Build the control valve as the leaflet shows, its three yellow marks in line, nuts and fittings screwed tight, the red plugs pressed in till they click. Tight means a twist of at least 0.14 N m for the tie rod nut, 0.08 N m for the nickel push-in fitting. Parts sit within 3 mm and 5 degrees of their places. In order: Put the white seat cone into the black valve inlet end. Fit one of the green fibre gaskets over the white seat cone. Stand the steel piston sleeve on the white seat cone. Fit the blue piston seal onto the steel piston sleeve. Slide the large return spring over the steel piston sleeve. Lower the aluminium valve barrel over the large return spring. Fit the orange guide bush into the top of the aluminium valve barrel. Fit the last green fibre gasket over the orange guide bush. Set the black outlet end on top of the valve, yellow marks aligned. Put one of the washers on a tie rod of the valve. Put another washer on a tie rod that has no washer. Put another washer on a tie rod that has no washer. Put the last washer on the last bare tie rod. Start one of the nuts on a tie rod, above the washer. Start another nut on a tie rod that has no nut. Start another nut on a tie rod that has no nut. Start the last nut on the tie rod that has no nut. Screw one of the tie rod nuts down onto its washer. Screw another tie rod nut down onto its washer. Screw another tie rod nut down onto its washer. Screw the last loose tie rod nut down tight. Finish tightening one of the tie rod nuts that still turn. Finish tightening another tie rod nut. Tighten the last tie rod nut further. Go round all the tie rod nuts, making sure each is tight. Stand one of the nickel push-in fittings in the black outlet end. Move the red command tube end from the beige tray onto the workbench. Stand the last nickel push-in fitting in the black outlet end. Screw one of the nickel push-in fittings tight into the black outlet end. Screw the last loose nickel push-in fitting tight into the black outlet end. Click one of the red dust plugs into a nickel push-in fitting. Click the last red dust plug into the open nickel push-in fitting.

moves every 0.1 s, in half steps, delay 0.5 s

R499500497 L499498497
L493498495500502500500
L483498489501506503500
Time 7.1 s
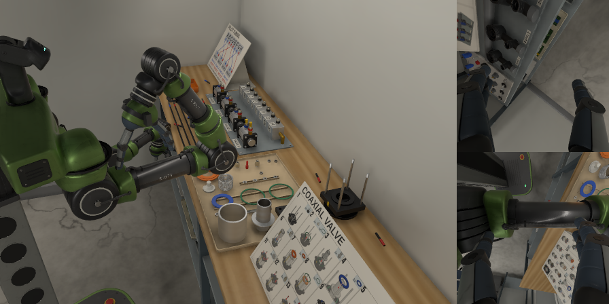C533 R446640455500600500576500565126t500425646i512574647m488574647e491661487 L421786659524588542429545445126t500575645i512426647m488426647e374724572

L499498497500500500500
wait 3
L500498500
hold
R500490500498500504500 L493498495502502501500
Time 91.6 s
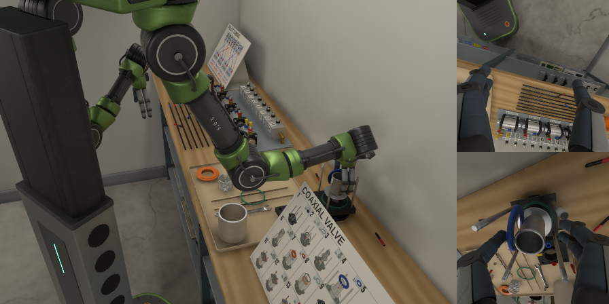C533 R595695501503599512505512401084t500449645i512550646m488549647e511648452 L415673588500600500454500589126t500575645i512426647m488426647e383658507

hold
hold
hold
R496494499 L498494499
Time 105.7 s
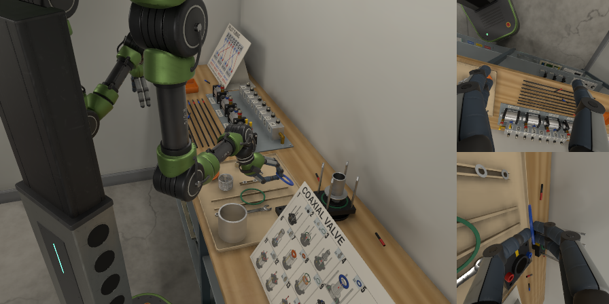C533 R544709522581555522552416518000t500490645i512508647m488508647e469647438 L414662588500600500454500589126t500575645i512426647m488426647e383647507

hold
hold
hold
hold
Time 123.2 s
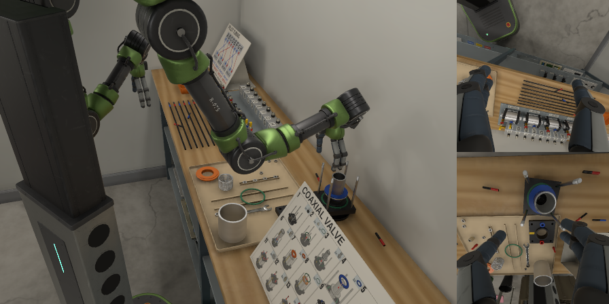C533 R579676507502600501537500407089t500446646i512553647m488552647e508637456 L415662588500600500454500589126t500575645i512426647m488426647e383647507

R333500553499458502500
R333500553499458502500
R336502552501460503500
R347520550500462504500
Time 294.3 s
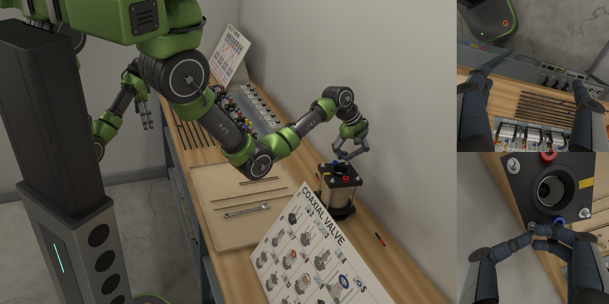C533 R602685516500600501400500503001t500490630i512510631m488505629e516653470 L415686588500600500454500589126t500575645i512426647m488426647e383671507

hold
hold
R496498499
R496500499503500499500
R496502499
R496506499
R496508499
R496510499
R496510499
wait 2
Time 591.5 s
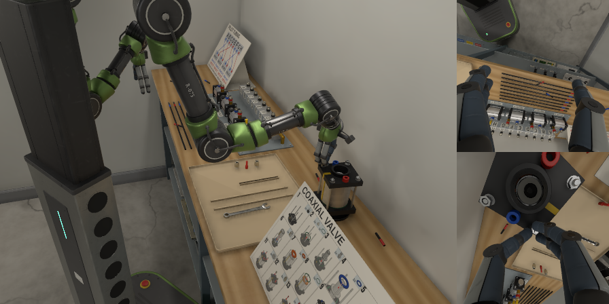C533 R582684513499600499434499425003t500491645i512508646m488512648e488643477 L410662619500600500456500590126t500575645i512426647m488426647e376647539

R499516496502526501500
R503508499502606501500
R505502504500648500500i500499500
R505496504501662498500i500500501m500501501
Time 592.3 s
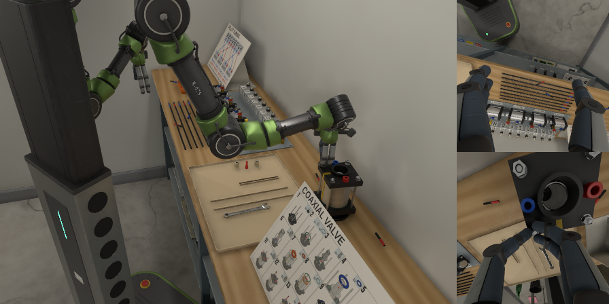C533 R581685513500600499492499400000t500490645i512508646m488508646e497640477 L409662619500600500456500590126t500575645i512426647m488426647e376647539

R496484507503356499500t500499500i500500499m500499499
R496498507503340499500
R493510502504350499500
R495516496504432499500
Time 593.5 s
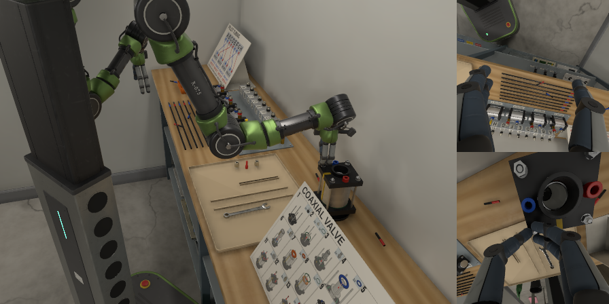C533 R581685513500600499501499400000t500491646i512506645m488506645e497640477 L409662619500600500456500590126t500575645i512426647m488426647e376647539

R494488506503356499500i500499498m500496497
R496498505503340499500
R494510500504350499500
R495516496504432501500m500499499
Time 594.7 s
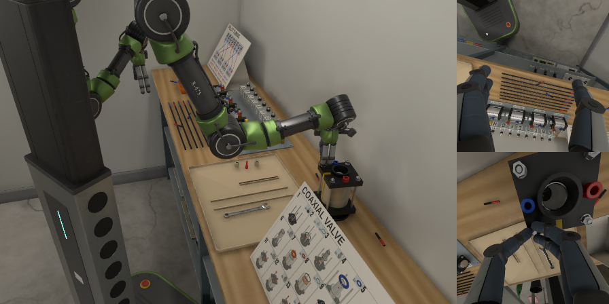C533 R581685512500600499501499400000t500491646i512506646m488507646e497640477 L409662619500600500456500590126t500575645i512426647m488426647e376647539

R496486507503356499500t500499501i500500499m500497497
R496496507503340499500
R495508502504350499500m500499498
R495516496504430499500
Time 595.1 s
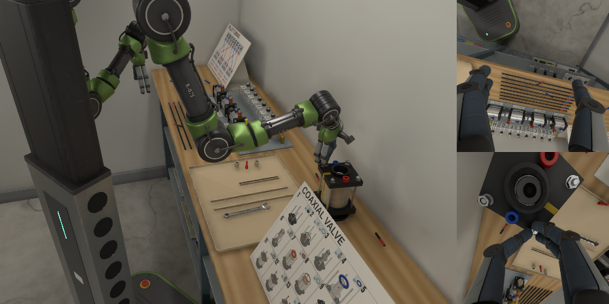C533 R582684513498600499433498426001t500491645i512507646m488511649e489643477 L409662619500600500456500590126t500575645i512426647m488426647e376647539

R498518495502526501500i500499500
R503508499500606500500m500501501
R507504504500648500500i500501501m500502502
R506502502502662501500i500505503m500504504
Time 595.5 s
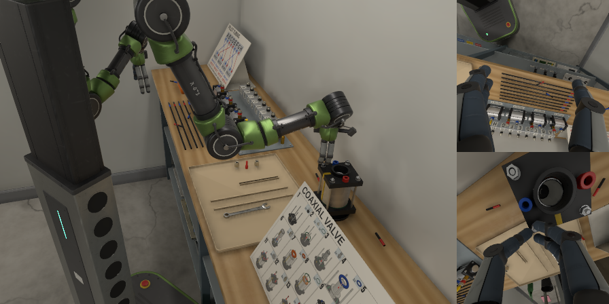C533 R581683513500600498499498400001t500491646i512509647m488507646e495641477 L409662619500600500456500590126t500575645i512426647m488426647e376647539

R503500497503652499500t500501499i500508504
R501492498503570497500i500510504m500504503
R497486503503476497500i500512504
R494488500503396499500i500512503m500505501
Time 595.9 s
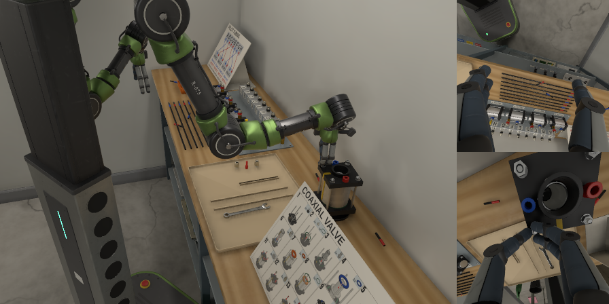C533 R581685513500600499492499400000t500490646i512505645m488507645e497640477 L409662619500600500456500590126t500575645i512426647m488426647e376647539

R491492497503364499500i500497498m500499498
R495494496503388497500
hold
R498496499503470499500i500497499
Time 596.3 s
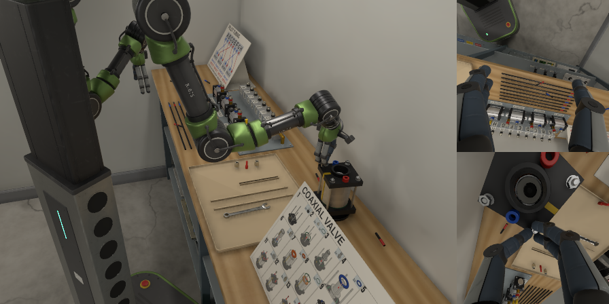C533 R582684513499600499434499425000t500491645i512508647m488508648e489643477 L409662619500600500456500590126t500575645i512426647m488426647e376647539

hold
hold
hold
R496506501499452502500
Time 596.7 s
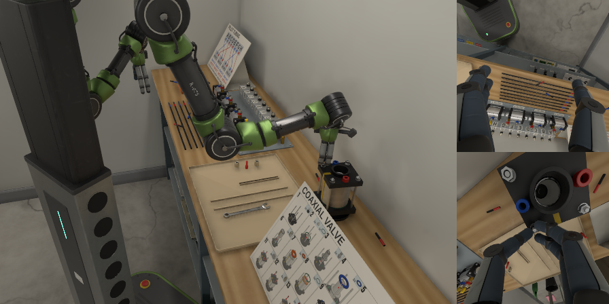C533 R581683512500600499483499401002t500491645i512511647m488509647e494641477 L409662619500600500456500590126t500575645i512426647m488426647e376647539

R496512501499418502500
R497514501499458502500
R500516500500536500500
R503512503500608500500i500501502
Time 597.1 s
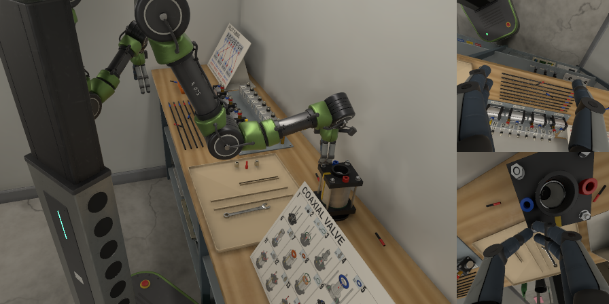C533 R581683513500600500496500400000t500491645i512508646m488509647e496640477 L409662619500600500456500590126t500575645i512426647m488426647e376647539

R504502506500646500500t500499501
R505498504503662499500
R504494501503652497500t500500501m500497500
R501488498503570497500t500502501m500495500
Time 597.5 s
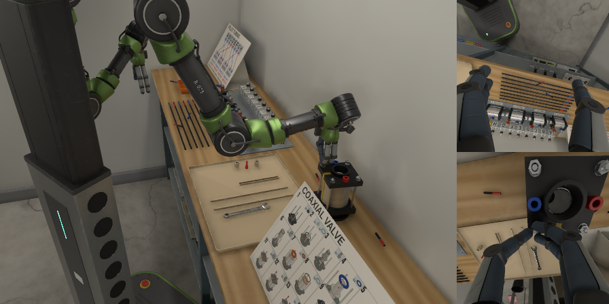C533 R581684513500600500521500402000t500491645i512508646m488508647e501638477 L409662619500600500456500590126t500575645i512426647m488426647e376647539

R496484499503474497500t500503500i500499499m500494499
R495482502503396499500t500503499i500498498m500493498
R496486507503356499500
R496496507503340499500t500499499i500500499m500503500
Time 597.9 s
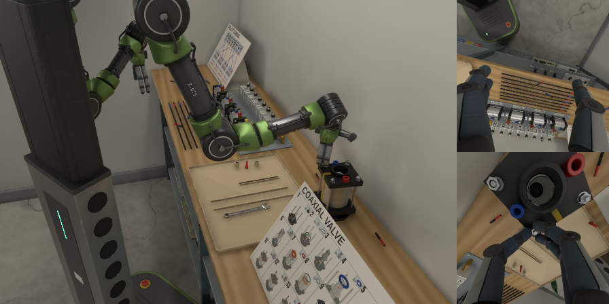C533 R581685513498600498451498413003t500490646i512509648m488510647e492642477 L409662619500600500456500590126t500575645i512426647m488426647e376647539

R493508502504350499500i500501501
R494516498504430499500i500501501
R498516495502526501500m500503501
R501512498502606501500m500506503
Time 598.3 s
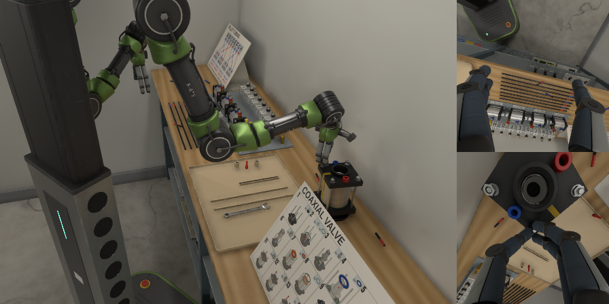C533 R581684512499600499449498414000t500492646i512508647m488505647e490642477 L409662619500600500456500590126t500575645i512426647m488426647e376647539

R505508504500646500500m500510505
R505504504500662500500m500512506
R504502501503652499500m500513506
R501494498503572497500m500507503
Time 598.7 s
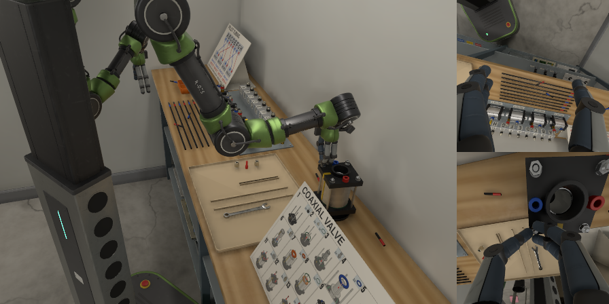C533 R581684513500600500520500402000t500491645i512508647m488505645e500638478 L409662619500600500456500590126t500575645i512426647m488426647e376647539

R494488498503476497500m500499499
R493484502503396499500i500502501m500494498
R494484506503356499500m500493497
R494496506503340499500
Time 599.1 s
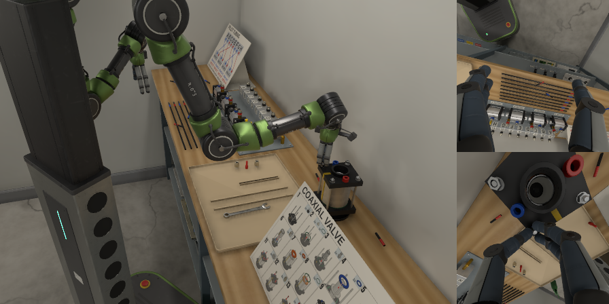C533 R581685513499600498461498408000t500491645i512508647m488509647e493642477 L409662619500600500456500590126t500575645i512426647m488426647e376647539

R493508502504350499500
R494516498504430501500i500499499m500498499
R499516496504526501500
R503508499502606501500
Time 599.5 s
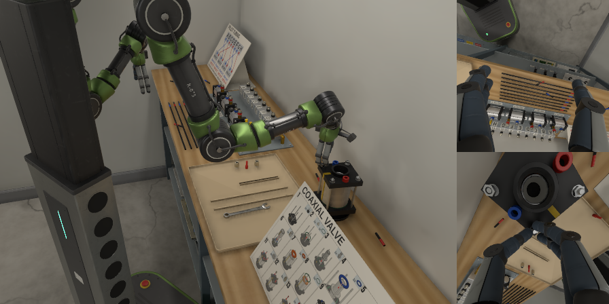C533 R581684513499600499457498410002t500491645i512509647m488512648e490642477 L409662619500600500456500590126t500575645i512426647m488426647e376647539

R505502504500646500500i500499500
R505498504501662498500m500499501
R504494501501652496500i500500501
R501490498503572497500m500498501
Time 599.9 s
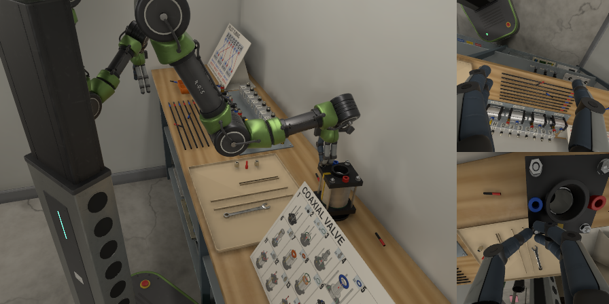C533 R581685513500600499521499402000t500491645i512509647m488509646e500638478 L410662619500600500456500590126t500575645i512426647m488426647e376647539

R496486499503476497500t500501500m500497500
R495484502503396499500
R497486508501356498500i500500499m500500499
R496496505503340499500
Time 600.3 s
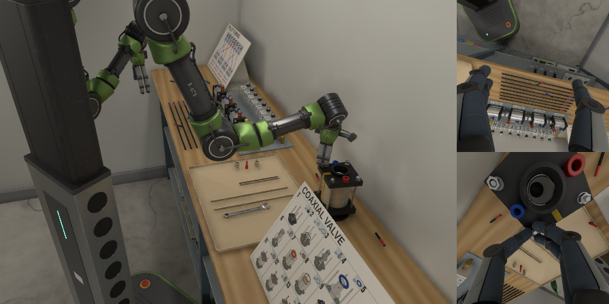C533 R581685513498600499451498413001t500490645i512508646m488509647e492642477 L409662619500600500456500590126t500575645i512426647m488426647e376647539

R493508502504350499500i500498498
R493516496504430499500
R498516495503526499500i500500501
R503508499500606500500m500502501
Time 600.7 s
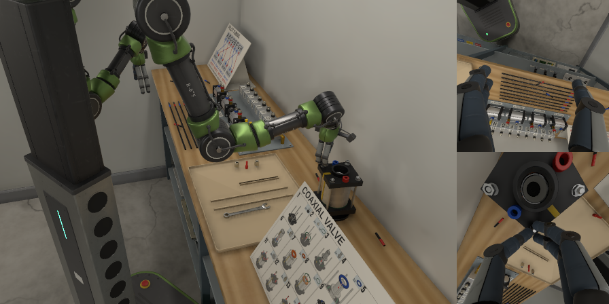C533 R581684513499600499457498410000t500491645i512509647m488506647e490642476 L409662619500600500456500590126t500575645i512426647m488426647e376647539

R507504504500648500500i500502502m500504502
R508502503502664501500t500499500i500506504m500506503
R504500499503652499500i500509504m500506503
R499494496503570497500i500512504m500505503
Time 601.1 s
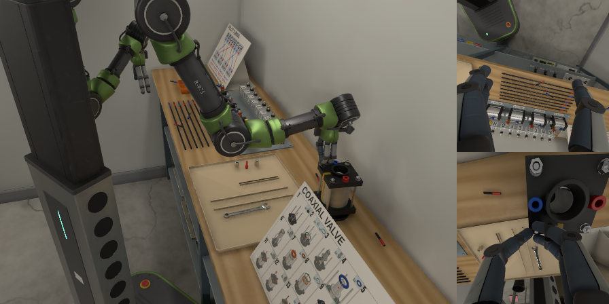C533 R580685513500600500521500402000t500491645i512507646m488507646e500638478 L409662619500600500456500590126t500575645i512426647m488426647e376647539

R493490496503474497500i500514504m500504502
R492486499503396499500
R494488504501358498500i500496498m500496498
R496496505503340499500t500501500
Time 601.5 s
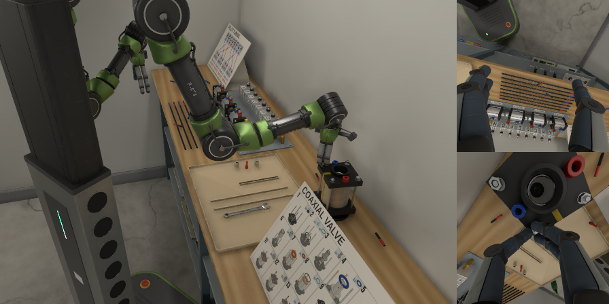C533 R582685513498600499451498413000t500491645i512506646m488509647e493642477 L409662619500600500456500590126t500575645i512426647m488426647e376647539

R493510502503352499500m500496498
R494516498504432499500
R499516496502528501500
R503508499502606501500i500498500
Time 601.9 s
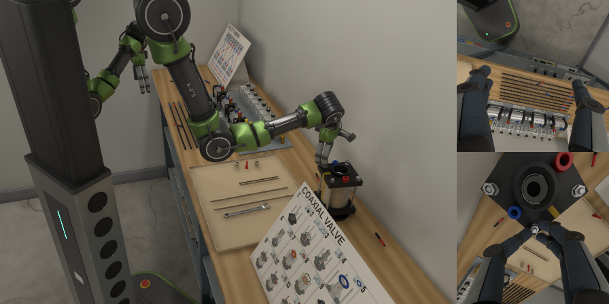C533 R581684513499600499458499409008t500490645i512518650m488512649e490642476 L409662619500600500456500590126t500575645i512426647m488426647e376647539

R505504504500646500500i500498500
R505500504500662500500i500500501m500501501
R504496501503652499500i500503502m500501502
R498482499503570497500i500506503
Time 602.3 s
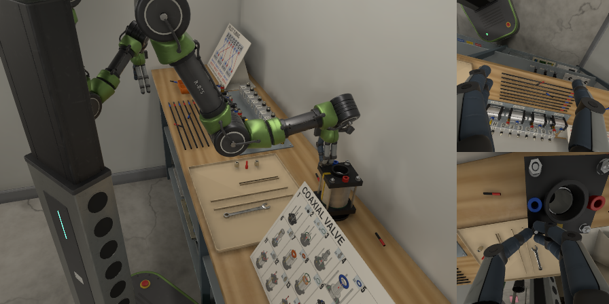C533 R581685513500600499520499402000t500491645i512509647m488508646e500639478 L410662619500600500456500590126t500575645i512426647m488426647e376647539

R494468498503476497500i500509504
R495466502503396497500
R504474508503356499500i500498498m500499498
R535486516503340499500
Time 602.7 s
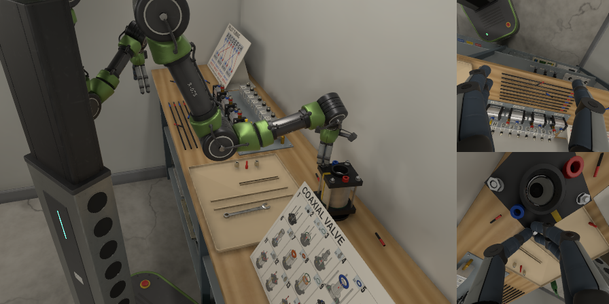C533 R581685513498600498451497413000t500491646i512505646m488509647e492642477 L409662619500600500456500590126t500575645i512426647m488426647e376647539

R568492519504342499500m500499499
R569496515504382501500
R549502506504430501500
hold
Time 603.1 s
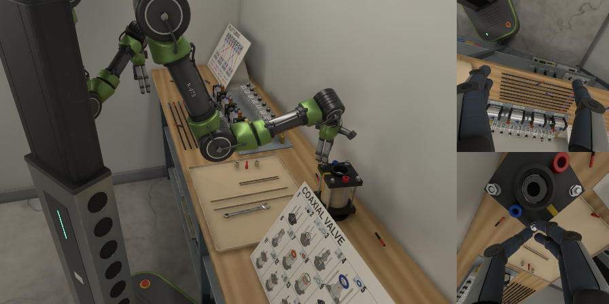C533 R581681513499600499458498409003t500491645i512513649m488509648e491642477 L409662619500600500456500590126t500575645i512426647m488426647e376647539

hold
hold
hold
R498498499
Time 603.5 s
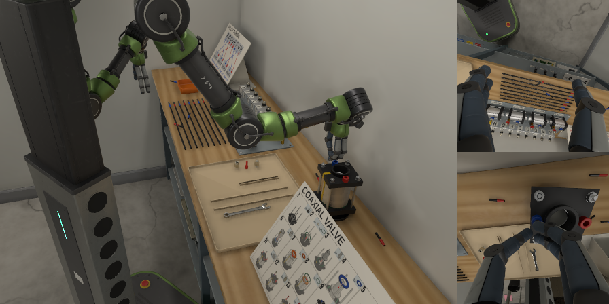C533 R589681515499600499532499405000t500491645i512508646m488508647e509634480 L410662619500600500456500590126t500575645i512426647m488426647e376647539

hold
hold
hold
hold
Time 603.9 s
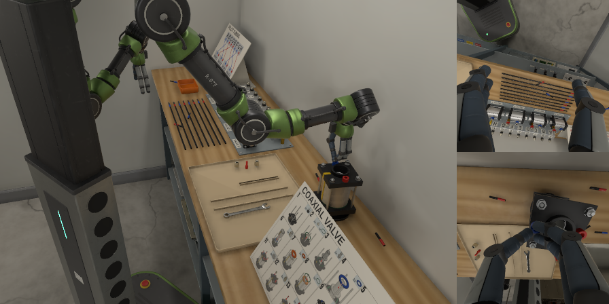C533 R591681515499600500539500408000t500491645i512508646m488508647e514631480 L409662619500600500456500590126t500575645i512426647m488426647e376647539

hold
hold
R455496491
R417494482501500498500
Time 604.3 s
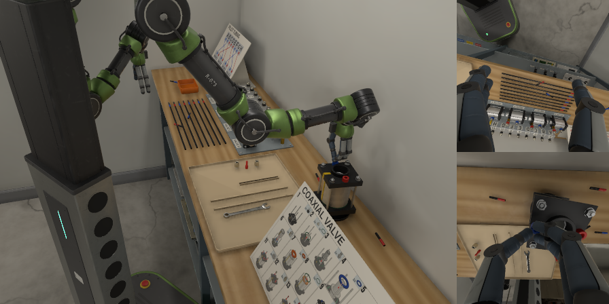C533 R591681515499600500539500408000t500491645i512508646m488508647e514630480 L410662619500600500456500590126t500575645i512426647m488426647e376647539

R415496482
R443498487
R475506493
R491516497
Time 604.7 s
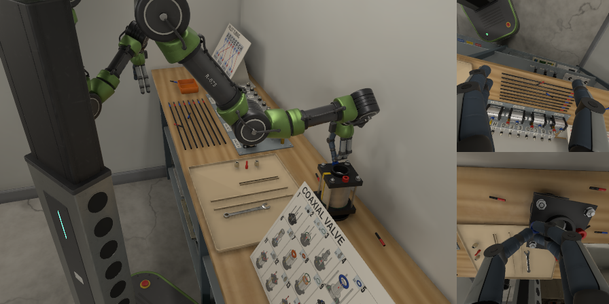C533 R591681515499600500539500408000t500491645i512508646m488508647e514631480 L409662619500600500456500590126t500575645i512426647m488426647e376647539

R498522499
R500524500500508500500
R499518502500548500500
R499512504500596500500
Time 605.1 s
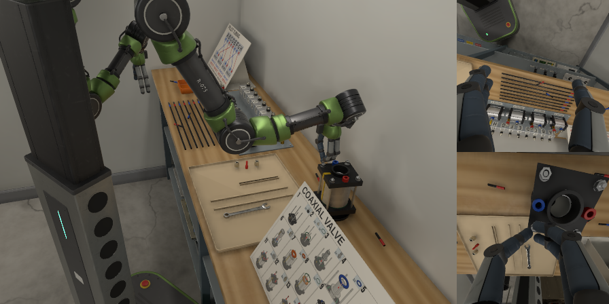C533 R581681513501600500539500408000t500491645i512508646m488508647e504637478 L409662619500600500456500590126t500575645i512426647m488426647e376647539

R502504505500636500500
R506502506500658500500t500499500
R505500504501666498500i500500501
R504496501501652496500
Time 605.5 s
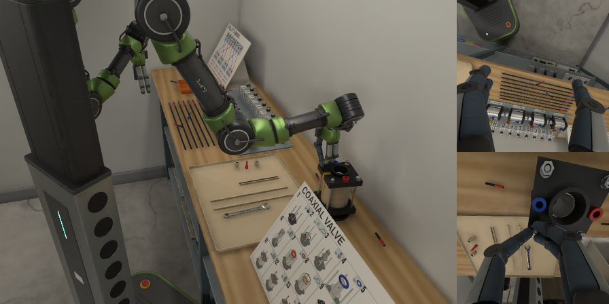C533 R580684513500600500537500407000t500491645i512508646m488508647e503637478 L410662619500600500456500590126t500575645i512426647m488426647e376647539

R499490497503568497500i500500502m500498499
R494486498503472497500t500501500m500497498
R495484502503394499500
R496486507503356499500i500500498m500501500
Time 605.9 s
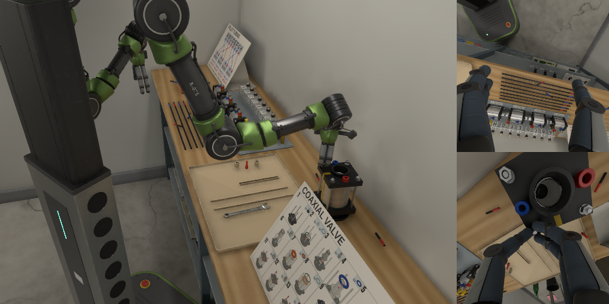C533 R581685513499600498471498404001t500491646i512508646m488509647e495641477 L409662619500600500456500590126t500575645i512426647m488426647e376647539

R496496507503340499500i500500498m500501501
R493510502504350499500i500500499
R494516498504430499500
R498514495504526501500
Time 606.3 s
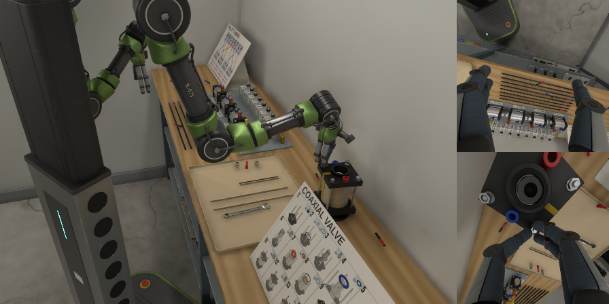C533 R581684512499600499442499419000t500491646i512508648m488507646e489643477 L409662619500600500456500590126t500575645i512426647m488426647e376647539

R503506499502606501500
R505502504500646500500m500502501
R505500504500662500500i500504502m500503502
R504498501503650499500i500506503m500504503
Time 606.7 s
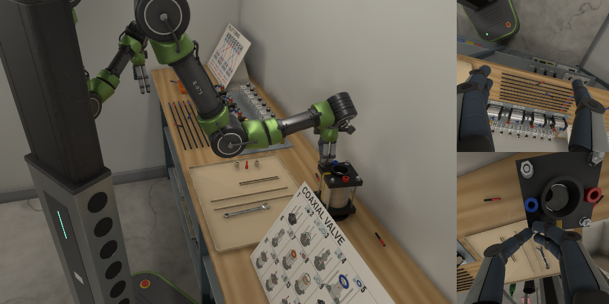C533 R581684513501600498509498400000t500491646i512508646m488508646e498639477 L409662619500600500456500590126t500575645i512426647m488426647e376647539

R499492497503570497500i500507503
R492488497503474497500i500509503
R491484501503396499500m500501500
R494486506502356501500i500498499m500498498
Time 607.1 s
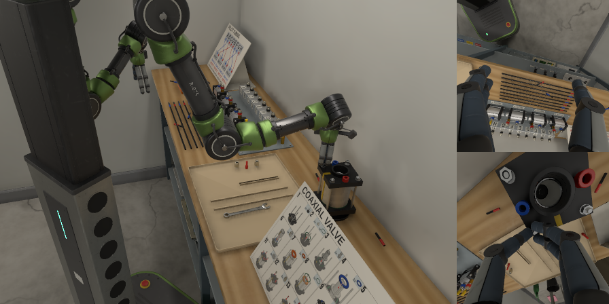C533 R581685513500600499481499402000t500491646i512506646m488507646e495641477 L409662619500600500456500590126t500575645i512426647m488426647e376647539

R496496505503340499500
R493510502503350499500
R494516498504432499500
R498514495502528501500
